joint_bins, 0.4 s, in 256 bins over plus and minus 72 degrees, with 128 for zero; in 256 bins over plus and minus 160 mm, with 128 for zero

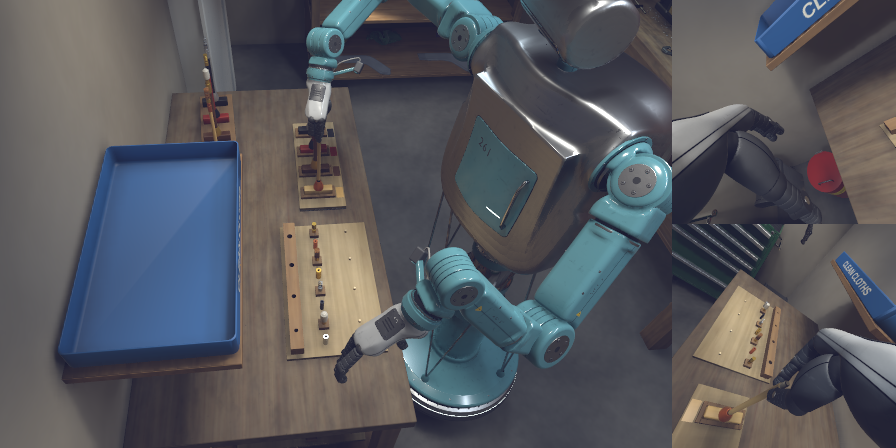R joints 18 96 -32 119 108 -40 -36, 365 -355 232, -1 0 -100, 63 78 0, 0, tips 15 34 124, 16 53 126, 6 45 63. L joints 43 17 -10 108 18 -106 15, 537 247 293, 0 0 -100, -100 0 0, 96, tips 15 12 123, 21 -106 124, 4 -106 125. Torso joints 395. Base. Camera 782 552 1104, -30 -56 -77, -90 43 4

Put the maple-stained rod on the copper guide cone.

128 128 128 128 127 128 128 1 128 128 128 128 128 128 128 128 128 128 128 128 128 128 128 128 255 128 128 128 128 128 128 128 128 128 128 128 128 128
